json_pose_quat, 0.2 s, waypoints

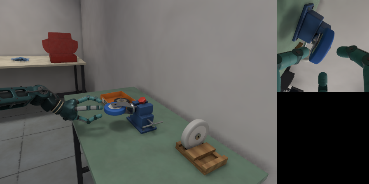R 471 128 109, 100 -9 -3, 3 0 100, 58, tips 0 -37 152, 32 19 152, -33 19 152. Base. Camera 367 -528 446, 38 85 -36, 92 -38 6
{"arm": {"position": [0.471, 0.128, 0.109], "rotation": [0.514, 0.530, 0.484, 0.470], "gripper": 0.058, "thumb": [0.000, -0.037, 0.152], "index": [0.032, 0.019, 0.152], "middle": [-0.033, 0.019, 0.152]}, "base": [0.000, 0.000, 0.000]}

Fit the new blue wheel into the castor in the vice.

{"arm": {"position": [0.494, 0.127, 0.111], "rotation": [0.511, 0.532, 0.487, 0.468], "index": [0.033, 0.019, 0.153], "middle": [-0.033, 0.019, 0.153]}}
